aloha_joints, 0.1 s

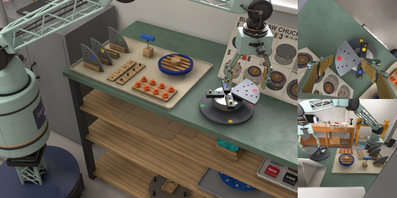R joints 4 58 47 0 75 -97, 1069 -76 127, 0 0 -100, -100 -5 0, 123. Torso joints 57. Base. Camera 778 -1314 1025, -7 78 -62, 100 6 -4
[0.074, 1.019, 0.821, 0.002, 1.303, -1.692, 0.70, 0.057, 0.000, 0.000, 0.000]

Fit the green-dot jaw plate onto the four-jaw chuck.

[0.071, 1.000, 0.820, 0.002, 1.324, -1.697, 0.47, 0.057, 0.000, 0.000, 0.000]
